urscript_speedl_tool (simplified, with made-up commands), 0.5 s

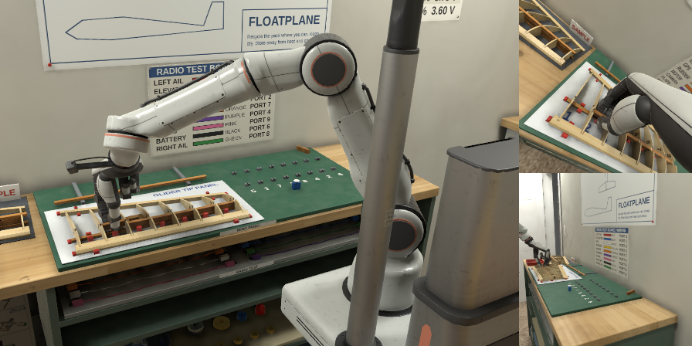R -324 615 1113, 2 100 3, -48 -2 88, 6, tips 21 52 177, 34 79 178, 9 79 178, -15 59 83, -31 58 76. Camera 669, 2 40 92, 100 -4 0

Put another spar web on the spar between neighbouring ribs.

speedl(in_tool([0.000, -0.001, 0.013, 0.00, 0.00, 0.00]), a=5)
rq_move(255)
set_thumb([0.000, 0.000, 0.000])
set_index([0.000, 0.000, 0.000])
set_middle([0.000, 0.000, 0.000])
set_ring([0.000, 0.000, 0.000])
set_little([0.000, 0.000, 0.000])
